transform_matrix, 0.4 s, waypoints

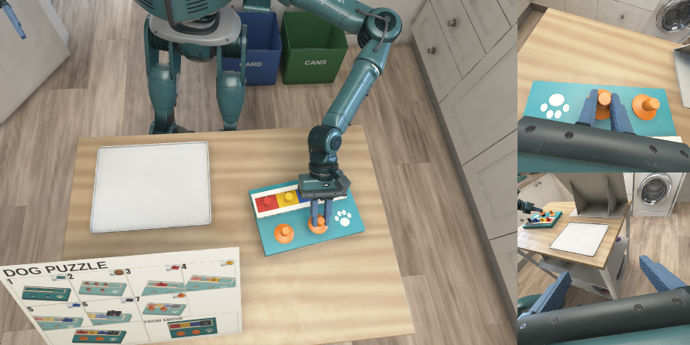R 288 -392 243, 68 53 -51, 62 -79 0, 110. L 592 426 75, 71 12 -69, 17 -98 0, 20. Base. Camera 833 237 876, -41 3 -91, -8 99 7
right matrix: 0.404 0.615 0.677 0.288 0.317 -0.788 0.527 -0.392 0.858 0.002 -0.514 0.243; gripper: 0.110
left matrix: 0.680 0.173 0.713 0.592 0.123 -0.985 0.122 0.426 0.723 0.005 -0.691 0.075; gripper: 0.020
base: 0.000 0.000 0.000

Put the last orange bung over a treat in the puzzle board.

right matrix: 0.404 0.616 0.677 0.288 0.317 -0.788 0.528 -0.392 0.858 0.002 -0.514 0.243
left matrix: 0.679 0.173 0.713 0.592 0.123 -0.985 0.122 0.425 0.723 0.005 -0.690 0.069; gripper: 0.000
base: 0.000 -0.001 -0.001
